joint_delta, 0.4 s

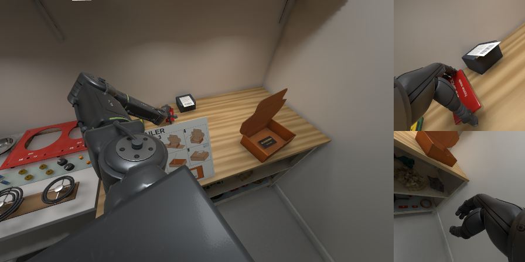R joints -16 48 -9 126 33 -45 11, 415 -234 917, 19 8 -98, 90 40 20, 26, tips 13 20 104, 17 59 105, 4 58 105, -10 59 102, -23 61 92. L joints 69 99 -120 92 -9 -38 145, 327 695 927, 31 23 -92, -41 -85 -34, 81, tips 13 17 100, 18 -95 102, 3 -93 103, -10 -93 101, -23 -86 87. Torso joints 824. Base. Head 55 48. Camera 97 67 1492, 38 55 -74, 82 -57 0

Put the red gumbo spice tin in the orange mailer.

R500500500499500500500501t500499500i500500500m500500500l500500500 L543360662537916296166500t500473506i499519505m500504501r500506502l500500500 B500500500 E499500
